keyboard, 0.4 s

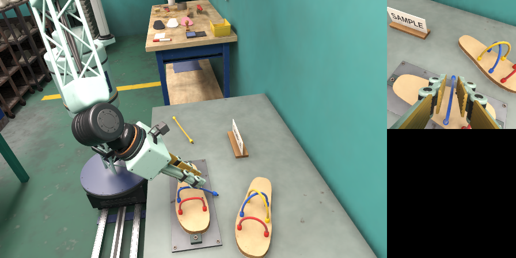R -46 575 545, 57 79 23, 37 1 -93, 24. Base. Camera 1465, -5 59 81, 100 9 0

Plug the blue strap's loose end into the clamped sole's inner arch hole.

> d35 f50 w9 i1 e3 l4
